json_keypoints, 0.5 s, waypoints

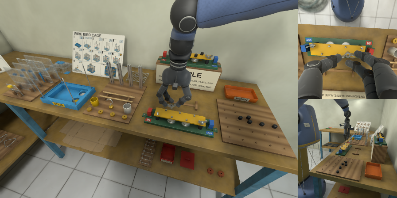R 588 87 126, 0 0 -100, -8 100 0, 22, tips 0 -27 176, 15 29 179, -15 5 176. Camera 134 27 545, 69 27 -67, 36 -93 0
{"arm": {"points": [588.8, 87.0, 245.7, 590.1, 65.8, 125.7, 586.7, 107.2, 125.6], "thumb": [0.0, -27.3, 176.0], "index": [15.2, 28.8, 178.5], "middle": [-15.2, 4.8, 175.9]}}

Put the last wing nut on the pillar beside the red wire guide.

{"arm": {"points": [576.8, 144.1, 214.6, 577.7, 131.2, 94.6, 575.4, 157.9, 94.7], "thumb": [0.0, -21.5, 174.5], "index": [15.2, 20.4, 176.4], "middle": [-15.2, 4.4, 175.7]}}
